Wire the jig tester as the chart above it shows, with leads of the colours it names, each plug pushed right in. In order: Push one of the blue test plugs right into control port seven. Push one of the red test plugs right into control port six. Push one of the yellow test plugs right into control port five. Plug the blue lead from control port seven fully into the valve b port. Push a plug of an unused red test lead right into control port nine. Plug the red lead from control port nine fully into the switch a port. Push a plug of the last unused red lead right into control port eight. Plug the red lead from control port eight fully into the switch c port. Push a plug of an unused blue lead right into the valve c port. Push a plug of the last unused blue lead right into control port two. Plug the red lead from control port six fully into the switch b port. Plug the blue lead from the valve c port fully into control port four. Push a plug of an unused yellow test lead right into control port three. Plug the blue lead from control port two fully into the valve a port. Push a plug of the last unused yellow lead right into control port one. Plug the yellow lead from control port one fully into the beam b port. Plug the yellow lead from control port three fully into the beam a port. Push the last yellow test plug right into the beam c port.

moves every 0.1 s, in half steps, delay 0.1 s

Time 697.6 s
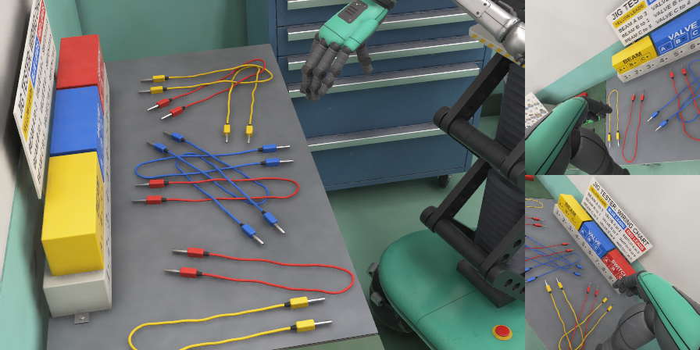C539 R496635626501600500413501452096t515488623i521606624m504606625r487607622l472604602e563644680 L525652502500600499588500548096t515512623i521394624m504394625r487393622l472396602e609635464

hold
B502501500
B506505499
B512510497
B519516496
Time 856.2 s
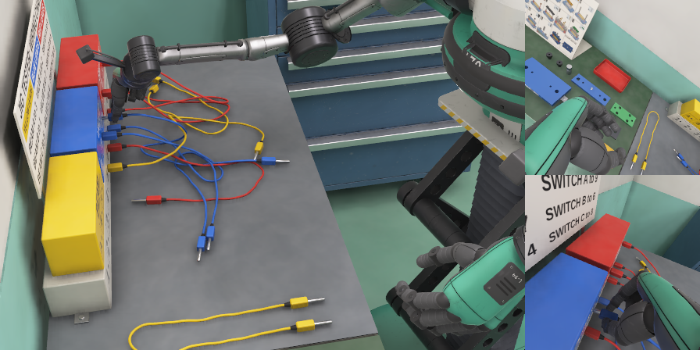C539 R417704563467594496487499599002t515534624i516557626m507545563r489543556l478542551e516670569 L538654395454557568558461572025t515474624i521433626m504433625r488432622l473431609e657606394

Rt501504499i501495499
R502500501t500499500i500501500
R504500501499500502500i500501500
R515502504497500513500t500498500i500502500e524516531
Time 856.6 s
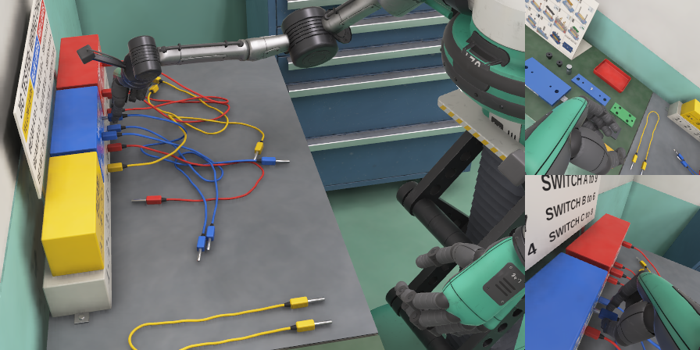C539 R417704563466594496487499599005t515533624i516559626m507545563r489543556l478542551e517670569 L538654395454557568558461572025t515474624i521433626m504433625r488432622l473431609e658606394

R528502506496498526500t500498500i500502500
R538504505494498534500t499496500i499505500m500500502r500499501l500499501
R536502504493498532500t500496500i499504499m500501504r500500503
R521502503495498522500t500498500m500499505r500499504l501498505
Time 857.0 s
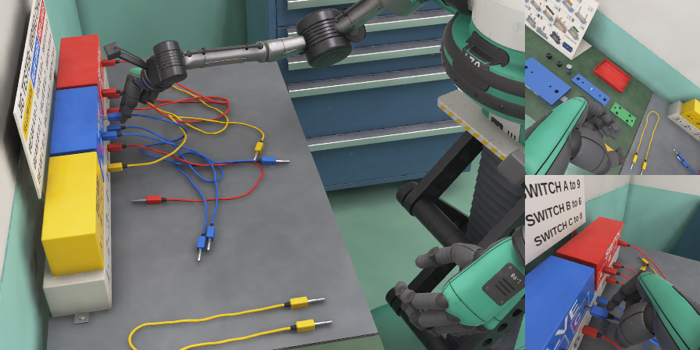C539 R422705563450586493486500599009t515530624i516562626m507545564r490542556l478541551e525675577 L538654395454557568558461572025t515474624i521433626m504433625r488432622l473431609e657606394

Rt500501500m499498507r500500505l501499504
R500500500t500501500m499499505r500498506l501499506
Rt500504500i500498500m499499506r500498506l501499505
Rt500505500i500496500m500500504
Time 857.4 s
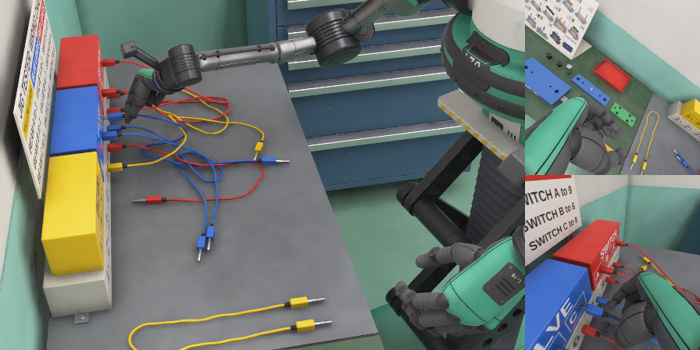C539 R423705563445583491485500599010t515529624i515564625m506544571r490541563l478539557e530677581 L538654395454557568558461572025t515474624i521433626m504433625r488432622l473431609e658606394

Rt500505500
Rt500505500i500495500
Rt500504500i500495500
Rt500504500i500495500
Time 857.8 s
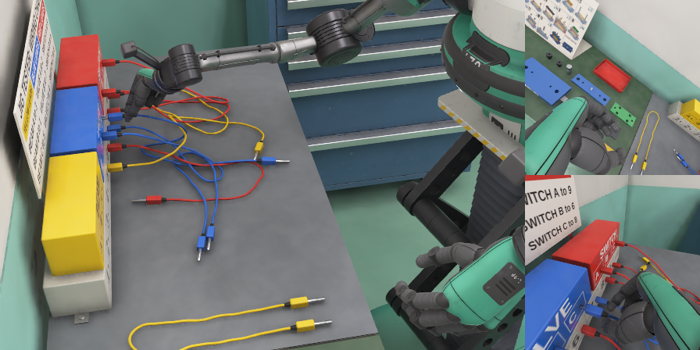C539 R424705564445583491485500599002t515535624i516560625m506544574r490540566l479539559e530677581 L538654395454557568558461572025t515474624i521433626m504433625r488432622l473431609e658606394

Rt500504500i501495500
Rt500504500i501495500
Rt500502500i500497500
Rt501507498i501493498m500500499r500500499
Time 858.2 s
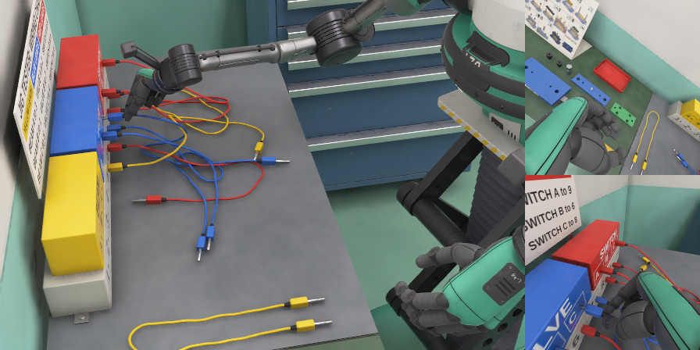C539 R424705564445583491485500599000t515538625i516555626m506544574r490540566l479539559e530677581 L538654395454557568558461572025t515474624i521433626m504433625r488432622l473431609e658606394

Rt501510497i502490497m500500497r500501497l500501498
R496500499r500500497
R494500499i501491497m500500497r500500497l500500497
R489500498m500500497r500500497l500500498
R487500497r500501498l500501498
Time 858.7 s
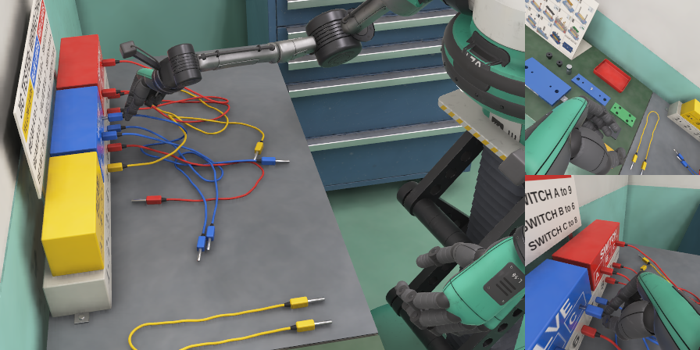C539 R423705564445583492485500599000t514539625i516554626m506544571r490540563l478539557e530677581 L538654395454557568558461572025t515474624i521433626m504433625r488432622l473431609e657606394

R485498496
R483500496
R481502496
R478502495
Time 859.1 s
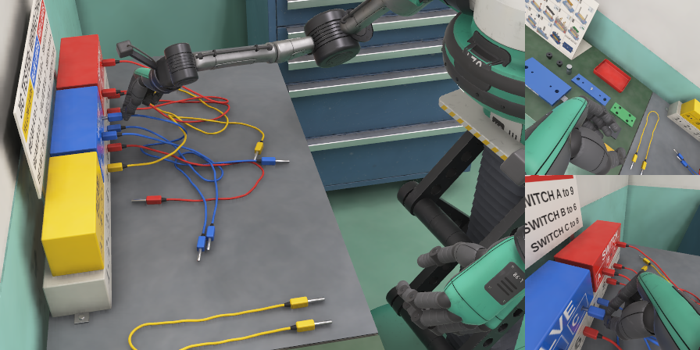C539 R422704564445583492486500599000t512539624i516553626m506544569r490541561l478540555e528677580 L539654395454557568558461572025t515474624i521433626m504433625r488432622l473431609e658606394

R476502494
R472502495
R472502495
R478502495
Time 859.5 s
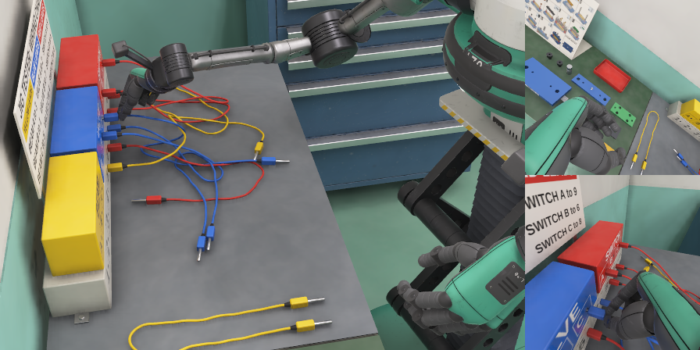C539 R420704563445583492486500599000t512539624i516553626m506544569r490541561l478540555e527676578 L539654395454557568558461572025t515474624i521433626m504433625r488432622l473431609e658606394

hold
R485502496
hold
hold
R496502499t503507498i501494498
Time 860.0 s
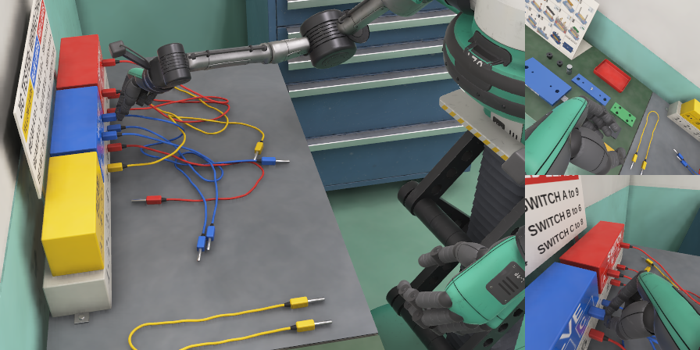C539 R419704563445583492486500599000t512539624i516553626m506544569r490541561l478540555e526676578 L539654395454557568558461572025t515474624i521433626m504433625r488432622l473431609e658606394

R506500501500500500500t503499499i500502499m500500502r500500502l501500501
R509500502t502490500i499510500m500500505l500500502
R509498502t501488500i499513500m500500505r500501503
R522480499500496500500t500488500i498513500r500500502l500500502
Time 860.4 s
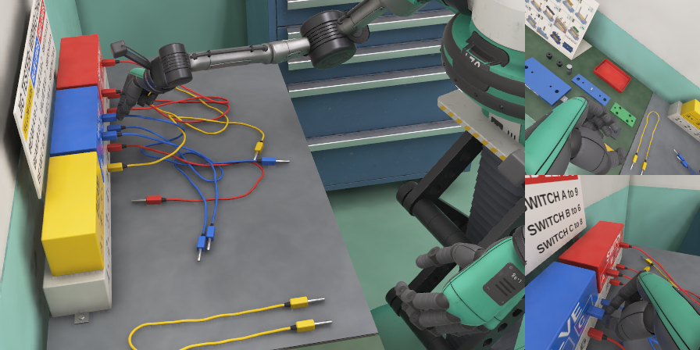C539 R420704563446583492486500599000t515538624i516555625m506544571r490541563l478540556e527677578 L538654395454557568558461572025t515474624i521433626m504433625r488432622l473431609e658606394

R539460493498490500500t500494500i499506500r500500502e521498536
R558458467498474500500e537498551
R570470442500458500500r500499501l500499501e547500557
R576484424500446500500r500499501e552502553
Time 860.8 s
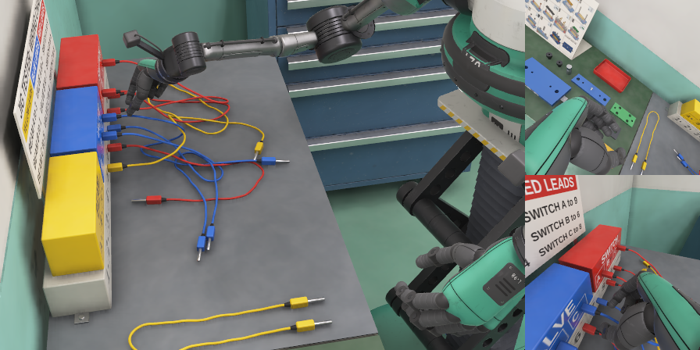C539 R427698560446583487478501597014t515527624i515567625m506544574r490541565l478540558e531677585 L538654395454557568558461572025t515474624i521433626m504433625r488432622l473431609e657606394

R576492416498444499500e547498548
R573496412498444499500l501499501e541494541
R573498410498442499500e534490537
R571498411498442499500e529488534
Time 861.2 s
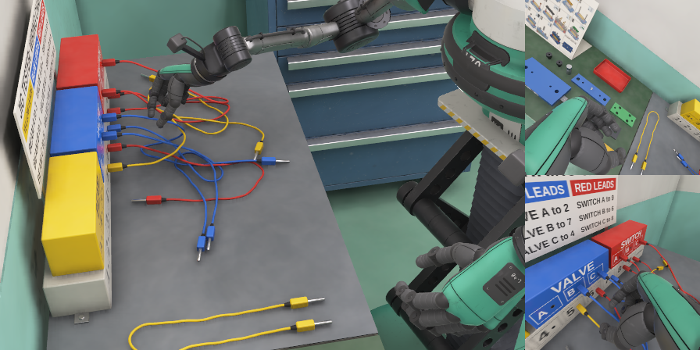C539 R442696543455583468444501583014t515526624i515567625m506544574r490540566l478539559e541676594 L538654395454557568558461572025t515474624i521433626m504433625r488432622l473431609e658606394

R571500411498442499500e521488528
R568508409498442499500e516488523
R567522410498442499500e510492516
R553546415498442500500e507494511
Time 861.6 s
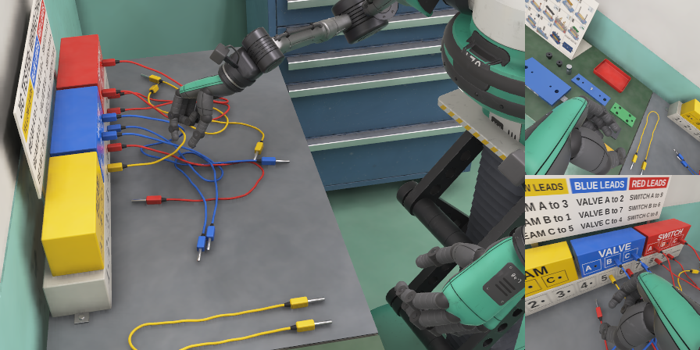C539 R457697525472583453416502554014t515526624i515567625m506544574r490540566l479539560e545674600 L538654395454557568558461572025t515474624i521433626m504433625r488432622l473431609e657606394

R539570425498444500500e501496506
R523590441498444499500e495494503
R510596456498448499500
R501586471498460500500
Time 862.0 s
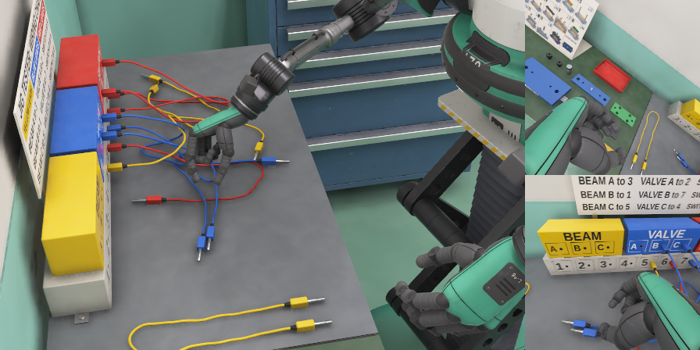C539 R466710509493583445402503518014t515526624i515567625m506544574r490540566l479539560e545673601 L538654395454557568558461572025t515474624i521433626m504433625r488432622l473431609e658606394

R499566480498476500500
R499536488498490500500
R501514496
hold
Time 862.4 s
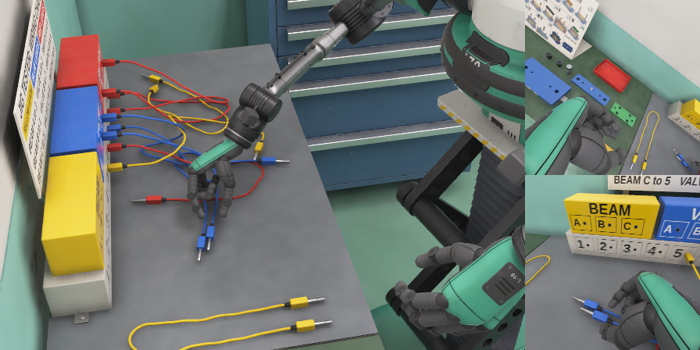C539 R467724505504583444400504499014t515526624i515567625m506544574r490540566l479539560e543674599 L538654395454557568558461572025t515474624i521433626m504433625r488432622l473431609e657606394

hold
hold
R498504492512504499500
R498510482522510499500
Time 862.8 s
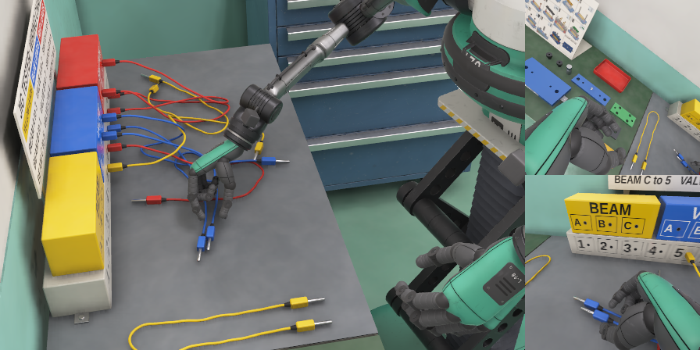C539 R467724505504583444400503499014t515526624i515567625m506544574r490540566l479539560e543674599 L538654395454557568558461572025t515474624i521433626m504433625r488432622l473431609e658606394

R498512476529512499500
R496516476529512499500
R498516482518508500500
R500516490508504500500
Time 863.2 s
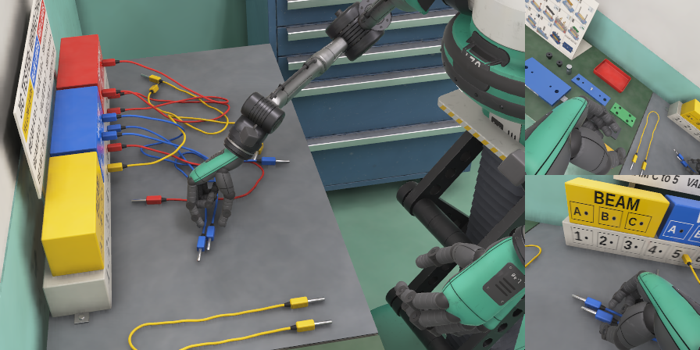C539 R466727502501591459400504506014t515526624i515567625m506544574r490540566l479539560e541680590 L538654395454557568558461572025t515474624i521433626m504433625r488432622l473431609e658606394

R506512499
R510506500
R514506499
R512508499
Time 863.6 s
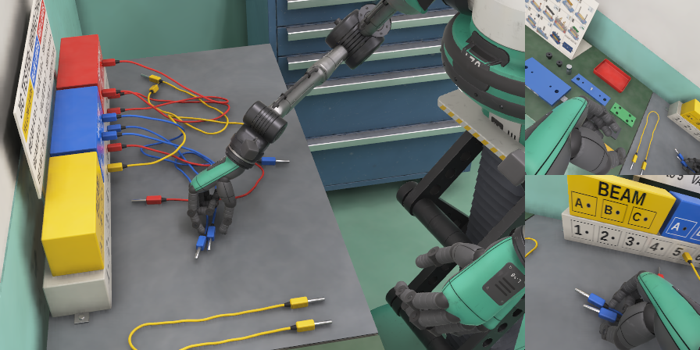C539 R467729500500593462400504508014t515526624i515567625m506544574r490540566l479539560e541682587 L538654395454557568558461572025t515474624i521433626m504433625r488432622l473431609e657606394

R512506497
R508500498
hold
Ri500497499
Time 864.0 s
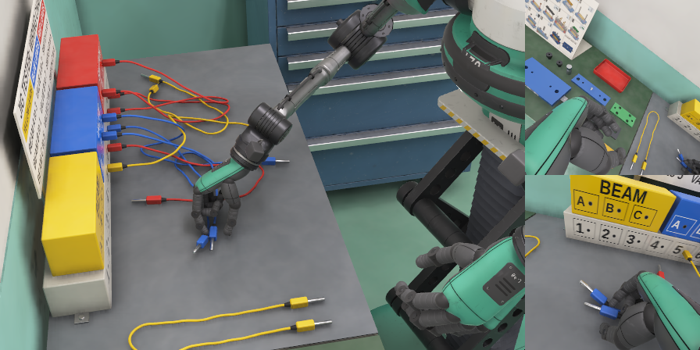C539 R469730500500593462400503508015t515526624i515569626m506544574r490540566l479539560e543682588 L538654395454557568558461572025t515474624i521433626m504433625r488432622l473431609e657606394

Rt500502500i500495499
Rt500505500i500494500
Ri500501500
R500500500t500504500i500502500
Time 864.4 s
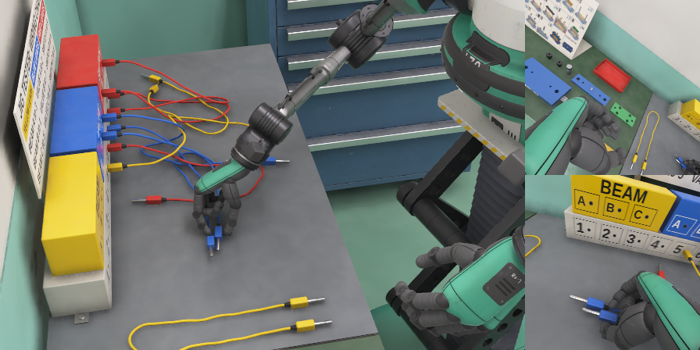C539 R469730500500593462400503508012t515528624i515565625m506544574r490540566l479539560e543682588 L538654395454557568558461572025t515474624i521433626m504433625r488432622l473431609e657606394

Rt500504500
Rt500504500
Rt500504500
Rt500502499i500498500
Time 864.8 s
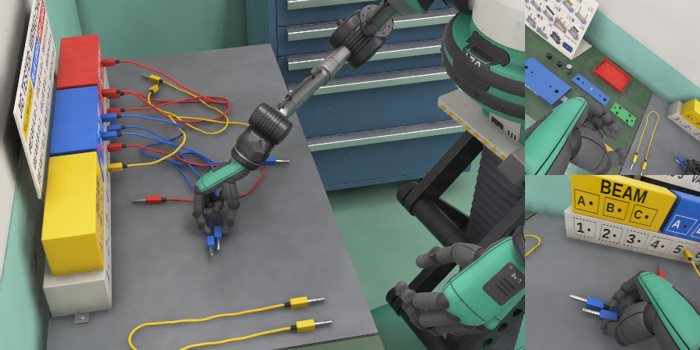C539 R469730500500593462400504508007t515533624i515567625m506544574r490540566l479539560e543682588 L538654395454557568558461572025t515474624i521433626m504433625r488432622l473431609e658606394

Rt501507498i501492499m500500498r500500498l500501498
Rt502513495i502486496m500500497r500500497l501500497
Rt501510497i501490497m500500497l501500497
Rt501510497i501490497m500500497r500500497l501500497
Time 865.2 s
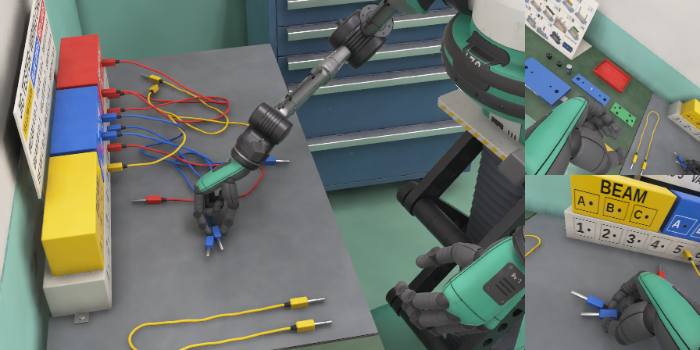C539 R469730500500593462400503508003t515536623i516563625m506544572r490540564l479539558e543682588 L538654395454557568558461572025t515474624i521433626m504433625r488432622l473431609e658606394

Rt501506499i501494499m500500497r500500497
Rt501504499i501496499m500500497l500500498
Rt501505499i501495499m500500497r500500497l500500498
Rt501507498i501494498m500500497l500501498
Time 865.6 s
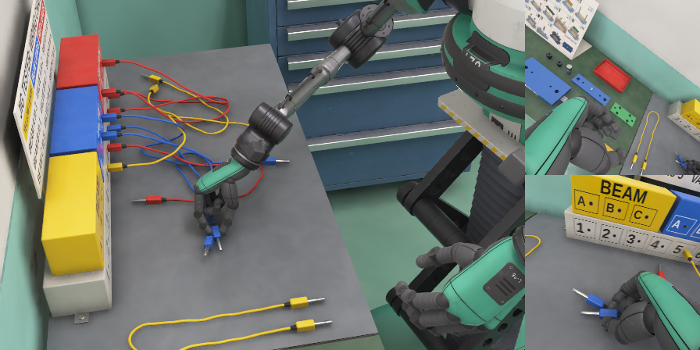C539 R469730500500593462400503508002t515536624i516563625m506544569r490540561l479539555e543682588 L538654395454557568558461572025t515474624i521433626m504433625r488432622l473431609e658606394

Rt500506499m500500497r500501497l500501498
Rm500500497
Rt500505499i500495499m500500499r500501499
Rt500499499i500499500m500500502r500500502l500500502
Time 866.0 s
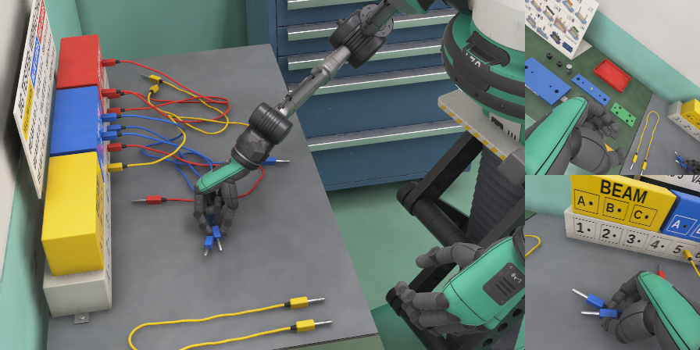C539 R469730500500593462400503508002t515536624i516563625m507544565r490541558l479540553e543682588 L538654395454557568558461572025t515474624i521433626m504433625r488432622l473431609e658606394

Rt500494500i499502501m500500505r500499506l500499503
Rt500492500i499503500m500500509r500500505l500499503
Rt500492501i499503501r500500504l501498503
Rt500496500i499503500r500500502l501499503
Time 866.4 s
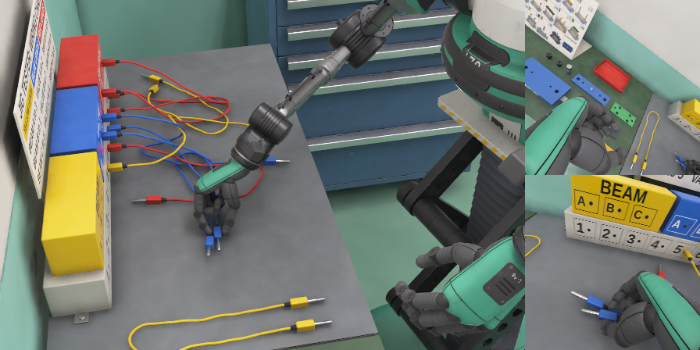C539 R469730500500593462400503508009t515530624i515564625m507544571r490540563l478539556e543682588 L538654395454557568558461572025t515474624i521433626m504433625r488432622l473431609e658606394

Ri499503501r500500502l500500502
Rr500500502
Rt500506500i500497500l500501502
Rt500505500i501494500
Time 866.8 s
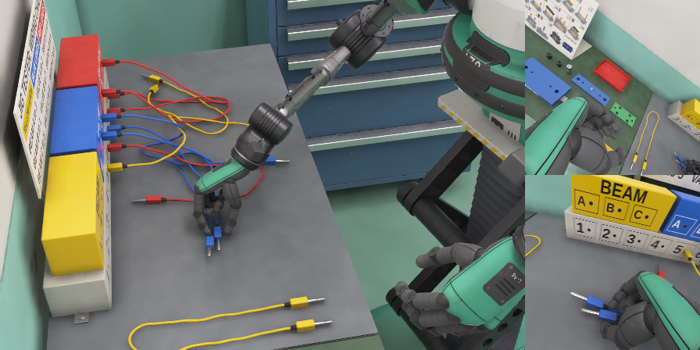C539 R469730500500593462400503508013t515528624i515566626m507544574r490540565l478539558e543682588 L538654395454557568558461572025t515474624i521433626m504433625r488432622l473431609e658606394

hold
Rt500504500i500499500
Rt500502500
Rt501504499i501493498l500500499
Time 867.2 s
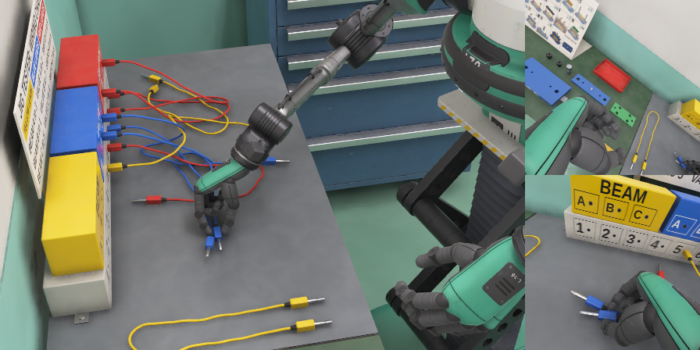C539 R469730500500593462400503508006t515532624i515563626m507544574r490540566l479539560e543682588 L538654395454557568558461572025t515474624i521433626m504433625r488432622l473431609e657606394

Rt501507498i502489497m500500498r500500498l500500498
Rt501508497i502488497m500500497r500500497l500500497
Rt501509497i502489497m500500497
Ri501489497m500500497r500500497l501501497
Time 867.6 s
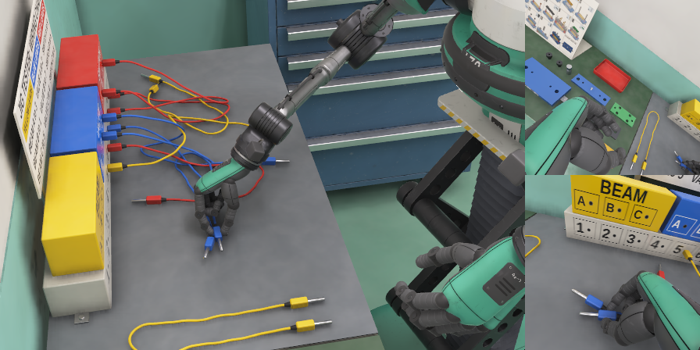C539 R469730500500593462400503508003t515534624i516560625m507544572r490540564l479539557e543682588 L538654395454557568558461572025t515474624i521433626m504433625r488432622l473431609e658606394

Rt501507498i501492497m500500497r500500497
Rm500500497l501501498
Ri501492497m500500497r500500497l500500498
Rm500500497l500500498
